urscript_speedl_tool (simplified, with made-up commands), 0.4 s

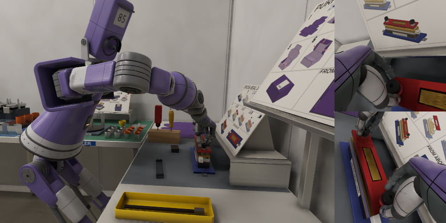R 162 267 822, 0 100 -1, 74 1 68, 33, tips 15 23 125, 24 70 125, 6 70 126, -10 40 66. L 176 266 1022, 1 100 -1, -80 0 -60, 33, tips 15 -23 124, 24 -71 125, 6 -71 125, -10 -40 66. Base. Camera 382, 0 16 99, 100 -2 0

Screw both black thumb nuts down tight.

right: speedl(in_tool([-0.001, 0.003, -0.001, 0.00, -0.01, -1.41]), a=5)
right: rq_move(166)
right: set_thumb([0.000, 0.000, 0.000])
right: set_index([0.000, 0.000, 0.000])
right: set_middle([0.000, 0.000, 0.000])
right: set_ring([0.000, 0.000, 0.000])
left: speedl(in_tool([-0.001, 0.002, 0.001, 0.00, -0.01, -1.41]), a=5)
left: rq_move(169)
left: set_thumb([0.000, 0.000, 0.000])
left: set_index([0.000, 0.000, 0.000])
left: set_middle([0.000, 0.000, 0.000])
left: set_ring([0.000, 0.000, 0.000])
set_base([0.000, 0.000, 0.000])
